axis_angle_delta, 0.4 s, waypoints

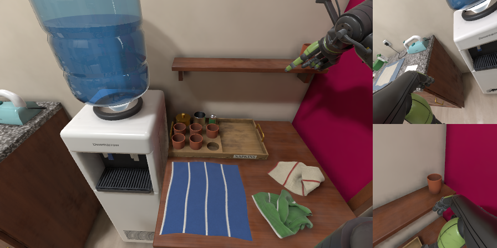R 427 -625 353, 61 7 -79, 11 -99 -1, 72, tips 15 3 124, 24 90 125, 7 91 125, -10 40 66, -21 39 60. L 426 283 256, 0 0 -100, -100 0 0, 96, tips 15 12 123, 21 -106 124, 4 -106 125, -13 -107 122, -28 -104 102. Base. Head -28 38. Camera 97 -42 554, 69 -37 -62, -47 -88 0

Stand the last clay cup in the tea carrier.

right position: 1.5 -13.1 6.0; rotation: -0.03 0.36 -0.93 13.4; thumb: 0.0 0.0 0.0; index: 0.0 -0.1 0.0; middle: 0.0 0.0 0.0; ring: 0.0 0.0 0.0; little: 0.0 0.0 0.0
left position: 0.1 0.0 0.0; rotation: -0.34 0.94 0.07 0.1
base: 0.0 0.0 0.0
head: 0.0 0.1
